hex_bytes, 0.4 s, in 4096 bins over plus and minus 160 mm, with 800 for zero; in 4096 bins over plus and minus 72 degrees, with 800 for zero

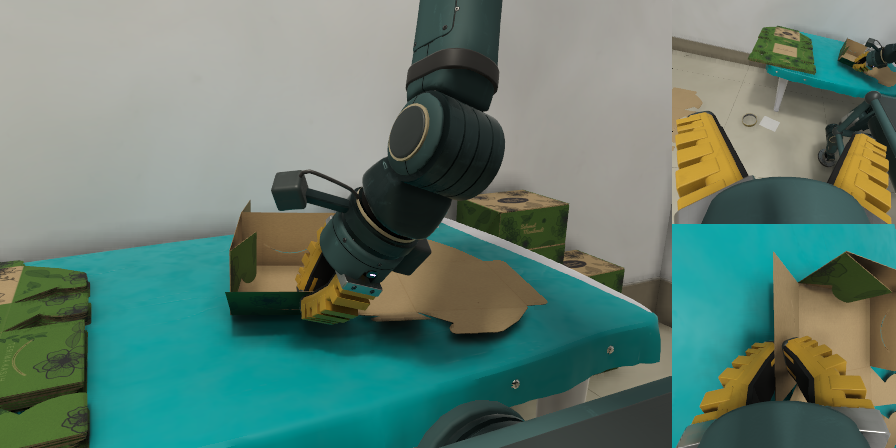R -19 216 495, -52 78 35, -18 -50 85, 0. L -140 32 -147, -34 39 85, 92 -5 39, 87. Camera 604, 0 28 96, 100 1 0

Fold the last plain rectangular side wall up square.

80993C7F49648048B1FF7800800800800800800009
